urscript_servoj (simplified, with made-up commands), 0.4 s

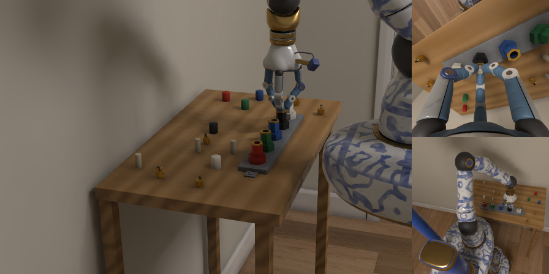R joints -16 31 -53 126 39 40 -98, 376 -175 71, 0 0 -100, 82 57 0, 7, tips 0 -12 146, 10 6 146, -10 6 145. Torso joints 510. Base. Camera -12 1306 625, 34 -86 -38, -93 -35 -3
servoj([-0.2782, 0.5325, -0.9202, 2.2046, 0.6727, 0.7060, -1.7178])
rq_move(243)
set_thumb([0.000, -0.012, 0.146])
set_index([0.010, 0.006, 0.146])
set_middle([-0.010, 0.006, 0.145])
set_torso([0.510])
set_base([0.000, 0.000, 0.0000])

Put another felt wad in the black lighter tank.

rq_move(235)
set_thumb([0.000, -0.014, 0.146])
set_index([0.012, 0.007, 0.146])
set_middle([-0.012, 0.007, 0.145])
set_base([0.000, 0.000, 0.0003])
